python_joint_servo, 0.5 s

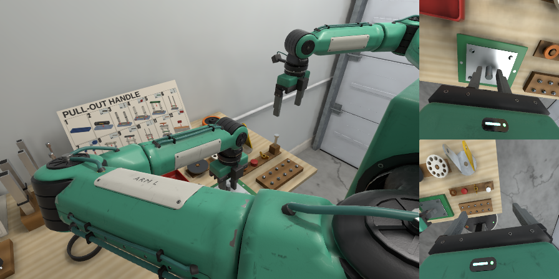R joints 96 57 -93 121 92 -90 65, 491 -257 222, 1 -1 -100, -3 -100 1, 107. L joints 78 26 -100 112 74 -80 86, 461 46 52, -1 0 -100, -4 -100 0, 34. Torso joints 608. Base. Camera 103 403 598, 64 -51 -58, -64 -77 -2
right.servo_j([1.677, 0.999, -1.628, 2.112, 1.614, -1.573, 1.138])
right.gripper.move(0.107)
left.servo_j([1.361, 0.459, -1.741, 1.958, 1.298, -1.403, 1.499])
left.gripper.move(0.034)
torso.move(0.608)
base.move(0.000, 0.000, 0.000)

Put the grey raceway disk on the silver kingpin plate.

right.servo_j([1.613, 0.692, -1.687, 1.909, 1.553, -1.483, 1.243])
right.gripper.move(0.103)
left.servo_j([1.433, 0.499, -1.693, 2.006, 1.384, -1.453, 1.486])
left.gripper.move(0.040)
torso.move(0.610)
